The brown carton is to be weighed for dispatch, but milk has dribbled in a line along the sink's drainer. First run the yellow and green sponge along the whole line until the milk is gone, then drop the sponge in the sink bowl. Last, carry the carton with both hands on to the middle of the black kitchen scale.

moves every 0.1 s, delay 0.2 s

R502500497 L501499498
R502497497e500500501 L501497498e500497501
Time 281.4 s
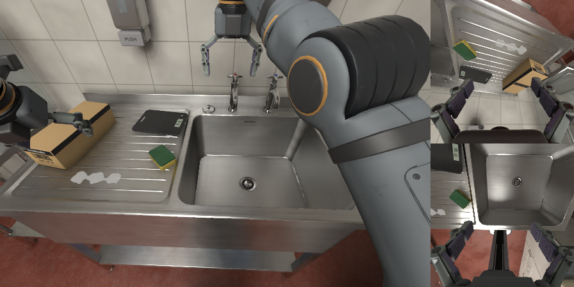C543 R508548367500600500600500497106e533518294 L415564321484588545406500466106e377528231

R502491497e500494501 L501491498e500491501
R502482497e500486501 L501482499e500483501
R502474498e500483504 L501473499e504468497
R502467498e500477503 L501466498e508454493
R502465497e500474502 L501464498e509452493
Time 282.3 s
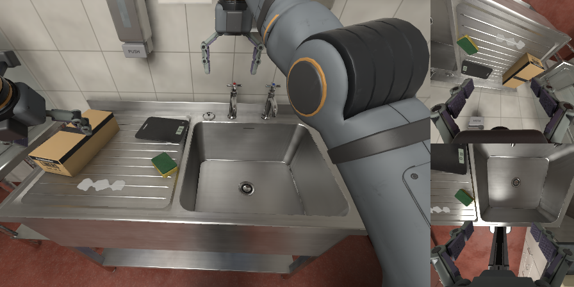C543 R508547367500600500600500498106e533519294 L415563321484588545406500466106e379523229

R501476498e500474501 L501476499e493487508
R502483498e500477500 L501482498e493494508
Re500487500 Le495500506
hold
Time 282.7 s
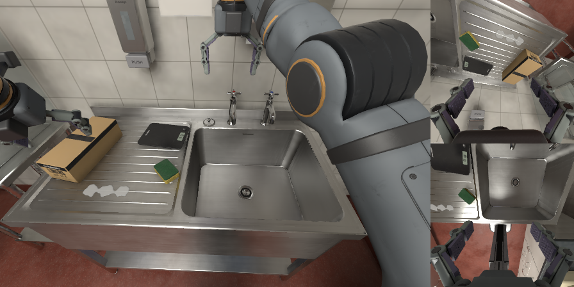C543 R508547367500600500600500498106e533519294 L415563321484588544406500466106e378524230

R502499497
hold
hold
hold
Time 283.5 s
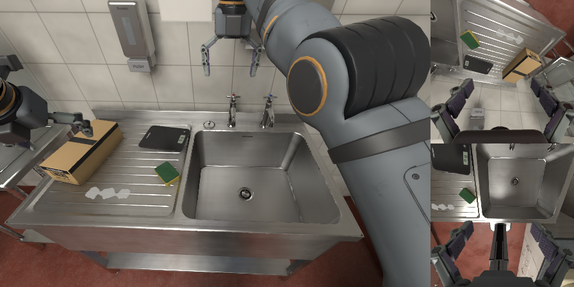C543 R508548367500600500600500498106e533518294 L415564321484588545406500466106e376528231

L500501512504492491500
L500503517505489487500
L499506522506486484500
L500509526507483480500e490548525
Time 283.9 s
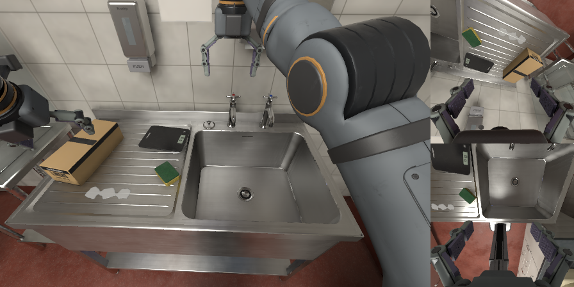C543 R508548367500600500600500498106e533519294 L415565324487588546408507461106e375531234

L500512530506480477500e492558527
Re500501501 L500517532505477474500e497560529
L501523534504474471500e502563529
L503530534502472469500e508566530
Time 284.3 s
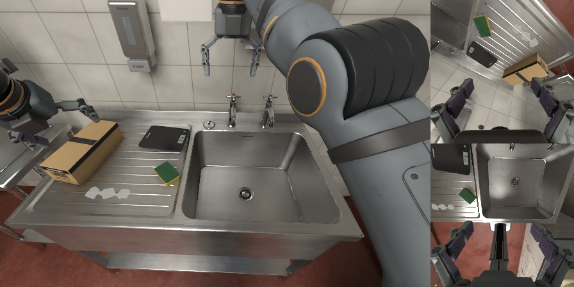C543 R508548367500600500600500498106e533519294 L415567332497586551420528447106e373544240

L505536535499470468500e513572529
Re500500500 L508542533496469467500e522572529
L512548532494468467500
L517553528491467467500
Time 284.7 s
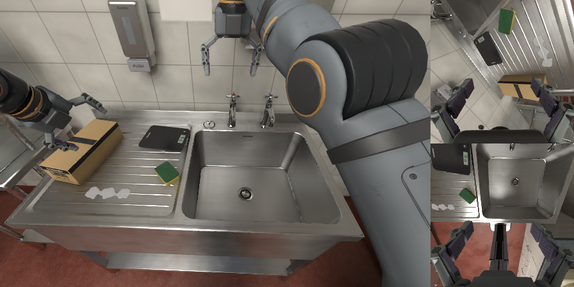C543 R508548367500600500600500498106e533519294 L415577344510584554454552428106e374565249

L523557525489468468500
L528559521486469469500
L533559516485471471500
L537556512484473474500
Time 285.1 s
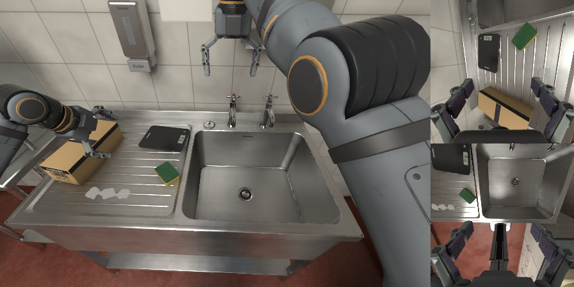C543 R508548367500600500600500498106e533518294 L420594355523582553505553415106e385588258

L539552508484476477500
L539547504484479480500
L537541501485482483500
L533533499487485486500
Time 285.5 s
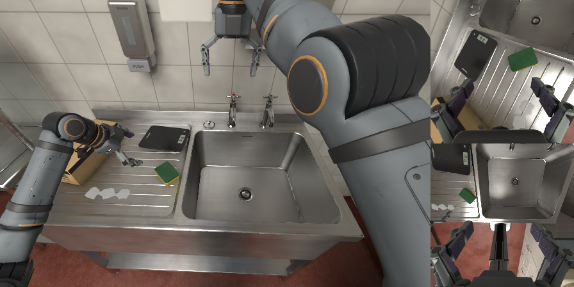C543 R508548367500600500600500498106e533518294 L431614360534582547547529416106e400606262

L528525498490489490500
L521517498493492493500
L513510498496496496500
L506504498498498498500
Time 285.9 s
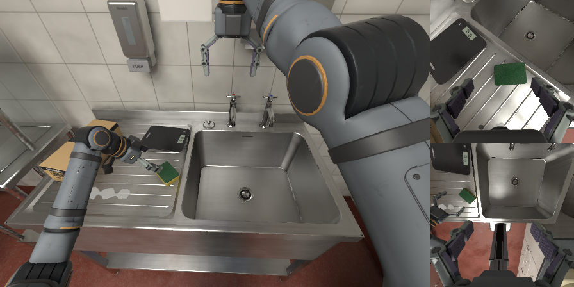C543 R508548367500600500600500498106e532518294 L442627361540582541565505424106e413614264

hold
hold
L501498499
hold
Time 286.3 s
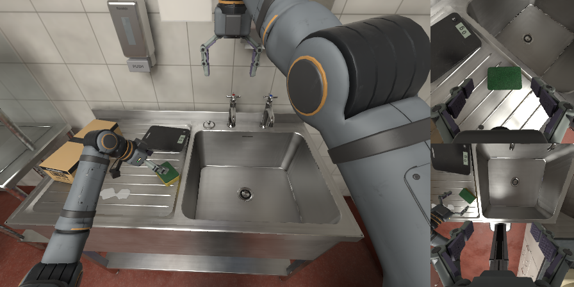C543 R508548367500600500600500498106e532518294 L445630361542582539568500427106e416616264

L502500499
L502505499
L504512500
L506522502
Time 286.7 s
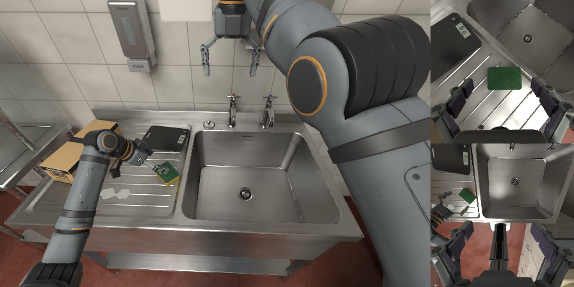C543 R508548367500600500600500498106e532518294 L445630361542582539568500427106e416616264

L508530503
L509535503
L509534503
L508527501
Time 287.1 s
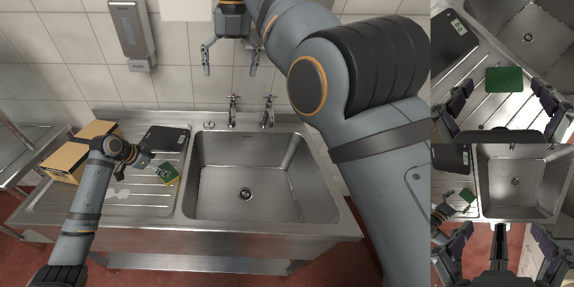C543 R508548367500600500600500498106e532518294 L447636362542582539568500427106e419617263

L506519500
L503510500
hold
hold
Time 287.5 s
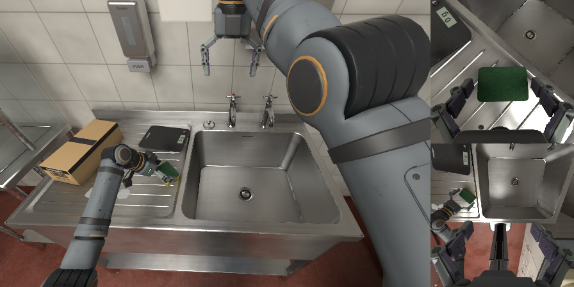C543 R508548367500600500600500498106e532518294 L449647363542582539568500427106e424620261

L501498499500500500465
hold
hold
hold
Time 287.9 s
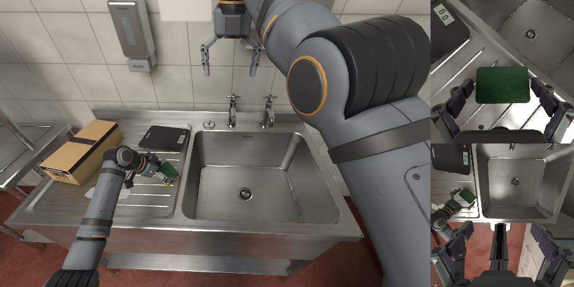C543 R508548367500600500600500498106e532518294 L449648363542582539568500427106e424620261

hold
hold
hold
hold
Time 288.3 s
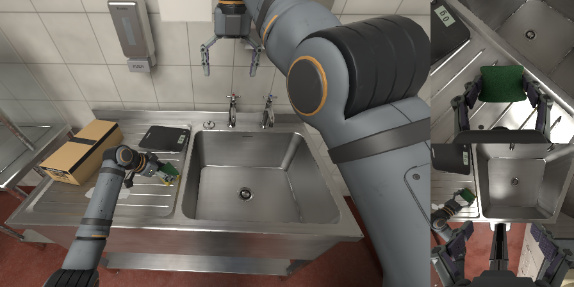C543 R508548367500600500600500498106e532518294 L449647363542582539568500427072e424620262

L500501499
L497498498499498501500
L492493496498495501500
L483486494496490502500
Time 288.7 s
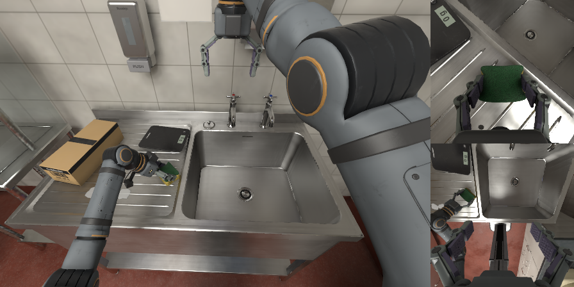C543 R508548367500600500600500498106e532518294 L449647363542582539568500427072e424620262

L475480492495486502500
L469479490494482503500
L467482489494480503500
L466489488494479503500
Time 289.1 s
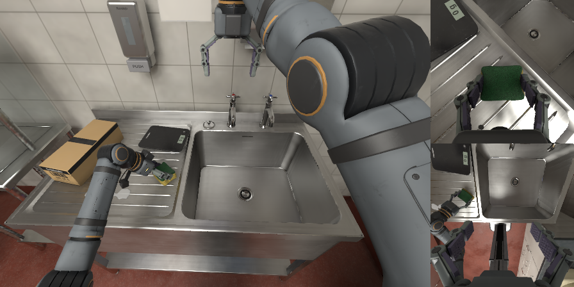C543 R508548367500600500600500498106e532518294 L444644362537584540575499433072e420619260

L465495489494479503500
L465498489495479503500
L465499489496479503500
L465499488497479503500
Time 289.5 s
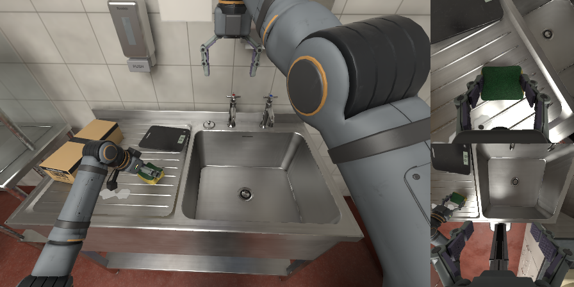C543 R508548367500600500600500498106e532518294 L433639358525588541588497453071e413616258

L465499488498479502500
L465499488499478502500
L465499489499478502500
L465499489500478503500
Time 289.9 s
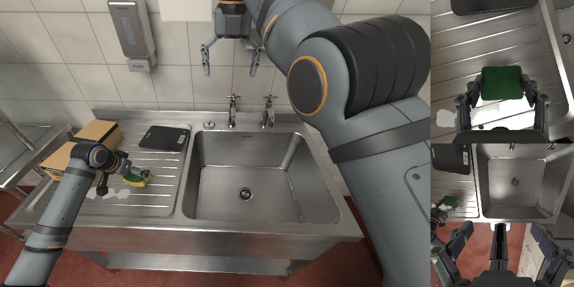C543 R508548367500600500600500498106e533518294 L421639354512590542597498476071e404613253

L464499489500479503500
L464499489501479503500
L464499488502479502500
L465498488503478502500
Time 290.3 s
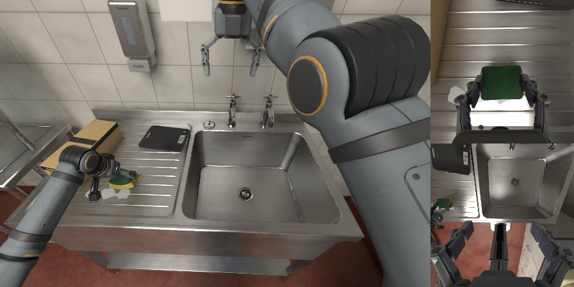C543 R508548367500600500600500498106e533518294 L409639351499590543600501502071e397608249

L465499488504478503500
L465499488504478503500
L465501488505479503500
L465504488506479502500
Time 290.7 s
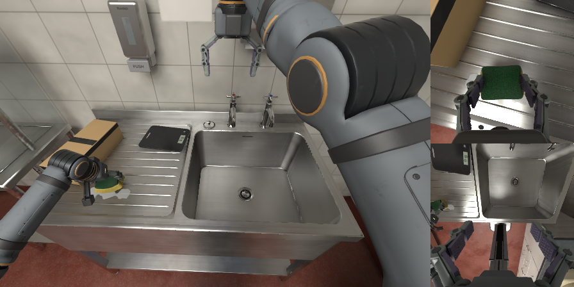C543 R508548367500600500600500498106e533518294 L397640348486589543596502527071e389600244

L465510488506480502500
L467516489507481502500
L471519490506483502500
L478517492505487501500
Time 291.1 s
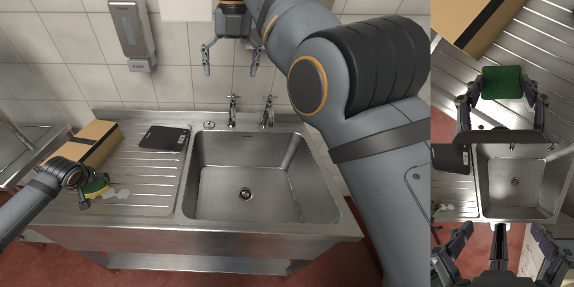C543 R508548367500600500600500498106e533518294 L385641344472586544587502550071e383593239

L486513493503491501500
L492508495
hold
hold
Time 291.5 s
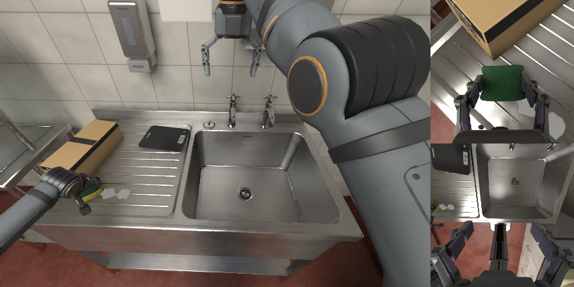C543 R508548367500600500600500498106e532518294 L376647342464582544577500564072e382593237

hold
hold
hold
L503501498
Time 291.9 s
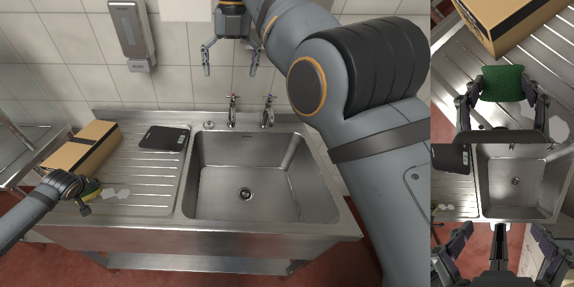C543 R508548367500600500600500498106e532519294 L375648342463582544576500565072e382593236

L507500498
L517500498500500500500
L527500498
L537501498
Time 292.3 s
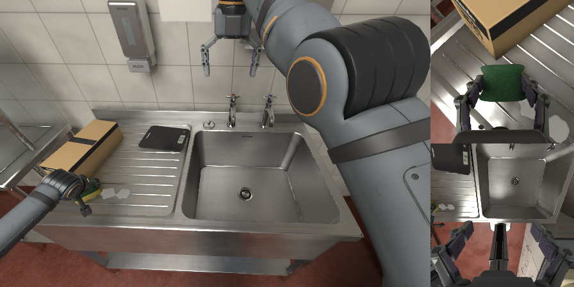C543 R508548367500600500600500498106e532519294 L376648342463582544576500565072e384595237

L542500498
L545500498
R502500498 L545500498
L545501499
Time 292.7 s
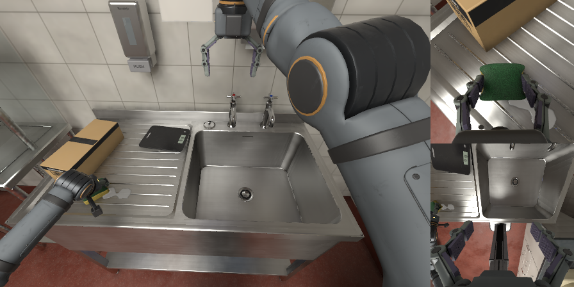C543 R508548367500600500600500497106e533518294 L386648341462582544576500565072e390603237

L544501499
L544500499
L545500498
L544500498
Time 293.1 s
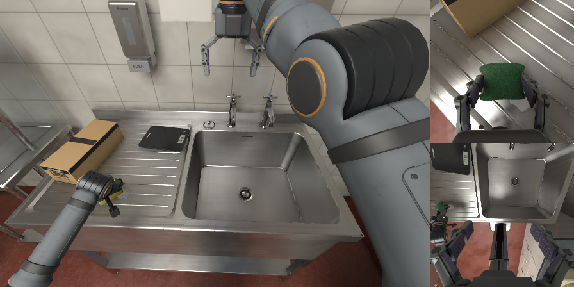C543 R508548367500600500600500498106e533519294 L400648341462581544576500565072e405616238

L543500499
L536501499
L528501499
L518500499
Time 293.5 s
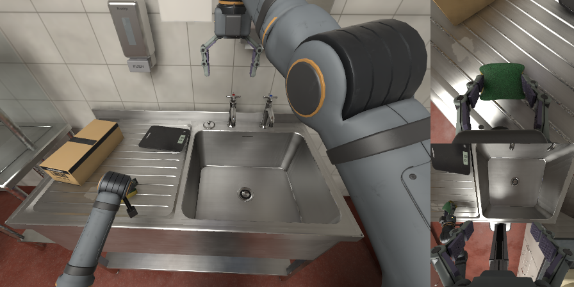C543 R508548367500600500600500498106e532519294 L413647341462582544576500565072e424625239

hold
hold
hold
hold
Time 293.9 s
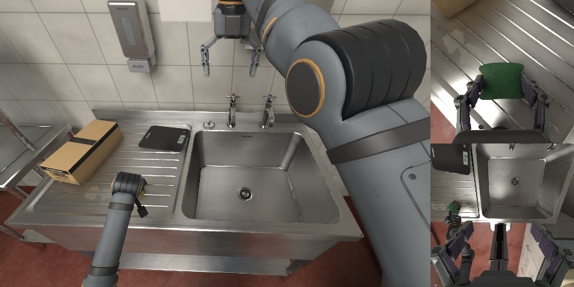C543 R508548367500600500600500498106e532519294 L420647341462582544576500565072e435628239

hold
L506498500499499498500
L510495502498498496500
L519491505496496492500
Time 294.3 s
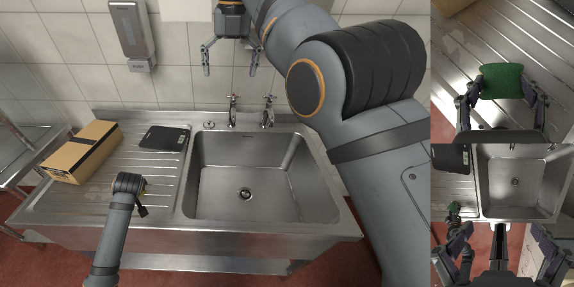C543 R508548367500600500600500498106e532519294 L420647341462582544576500565072e436628239

L528488507494494487500
L538487510493492483500
L543487511493492481500
L547489511493492480500
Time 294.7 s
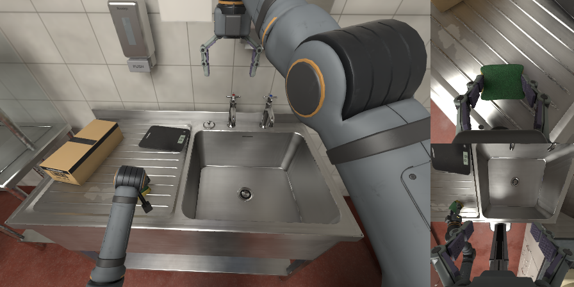C543 R508548367500600500600500498106e532519294 L425645342467586539573497569072e440628245

L548491511494492480500
L549493511494491480500
L549494511494491480500
L548495510493490480500
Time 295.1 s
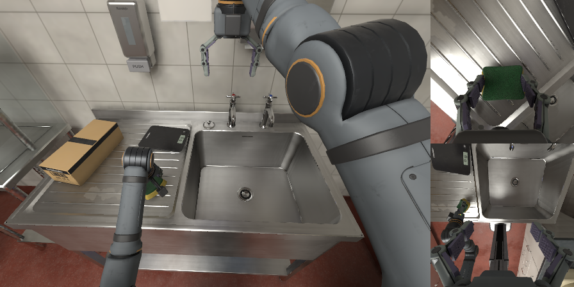C543 R508548367500600500600500498106e532519294 L439642346483594530564487576071e447625256

L548495510493490480500
L547495509493490481500
L546495509493490481500
L545496509493489481500
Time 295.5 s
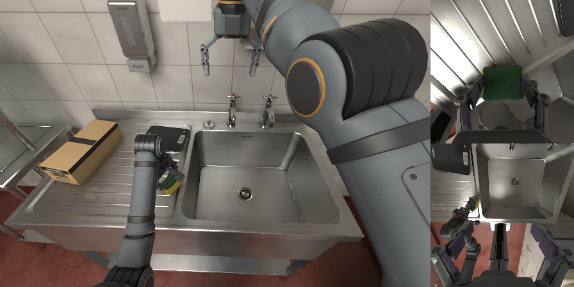C543 R508548367500600500600500498106e532519294 L455641350502598521550480584071e454622265

L545500509492489481500
L545507510492490480500
L545516509492490480500
L543527509493490480500
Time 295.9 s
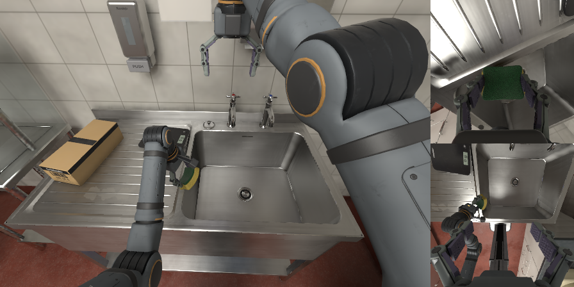C543 R508548367500600500600500498106e532519294 L471640354521597515535479591071e457618271

L541537507493490481500
L536543505494490482500
L531544502495489483500
L522537500497491487500
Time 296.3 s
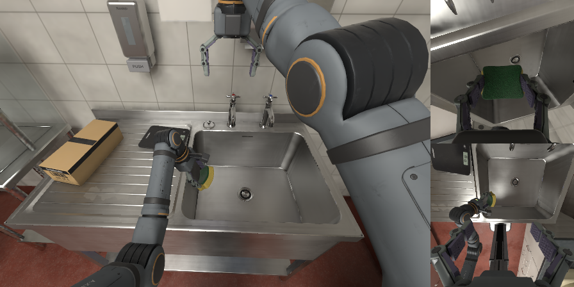C543 R508548367500600500600500498106e532519294 L486647357541591509520482596071e458616273

L514528498498493491500
L506515498
L502507498500498498500
hold
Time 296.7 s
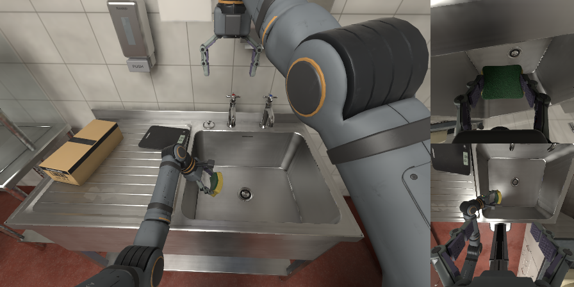C543 R508548367500600500600500498106e532519294 L495660358554584509507485599071e458618272

hold
hold
hold
hold
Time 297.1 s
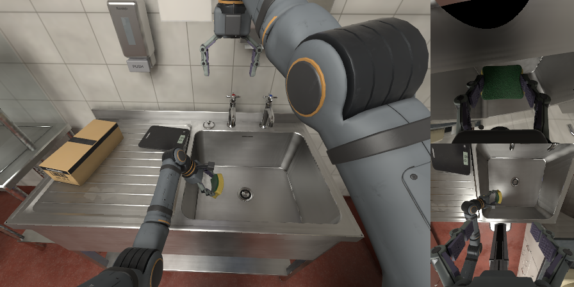C543 R508548367500600500600500498106e532519294 L495662358556583510505485599071e457618271

hold
L500498498
hold
hold
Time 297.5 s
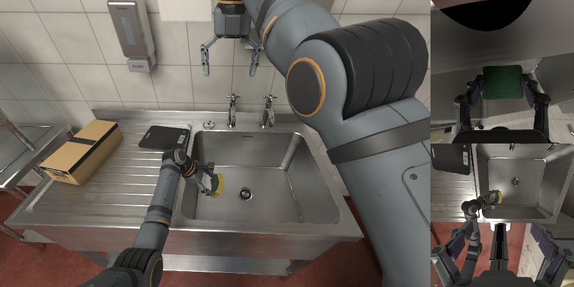C543 R508548367500600500600500498106e532519294 L495662358556583510505485599071e457618271

hold
L501499499500500500534
hold
hold
